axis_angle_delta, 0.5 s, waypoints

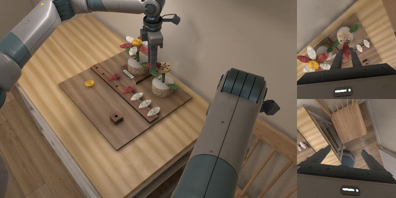R 681 30 277, 0 0 -100, 0 -100 0, 128. L 578 548 176, 0 -1 -100, 13 -99 0, 30. Base. Camera 495 -268 862, 6 67 -74, 100 -8 0

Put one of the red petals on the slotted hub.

right position: 0.0 0.0 0.0; rotation: 0.74 -0.67 0.01 0.1
left position: 0.0 0.0 -1.3; rotation: -0.35 0.58 -0.73 0.1; gripper: 2.0
base: 0.0 0.0 0.0
